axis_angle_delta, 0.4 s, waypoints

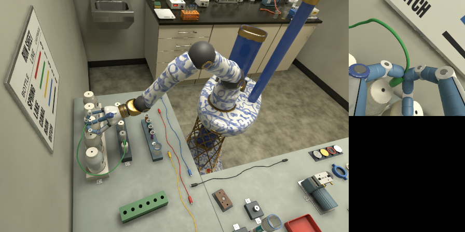R 588 -457 1032, 74 -64 -22, -61 -77 18, 2, tips 0 -13 133, 2 1 131, -8 7 132. Base. Camera 920 17 1706, -64 -20 -74, -43 89 13

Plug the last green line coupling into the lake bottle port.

position: 0.1 0.0 0.0; rotation: -0.35 0.87 0.34 0.2; gripper: 0.0; thumb: 0.0 0.7 -0.4; index: -0.7 -0.4 -0.5; middle: 0.8 -0.6 -0.6
base: 0.0 0.0 0.0
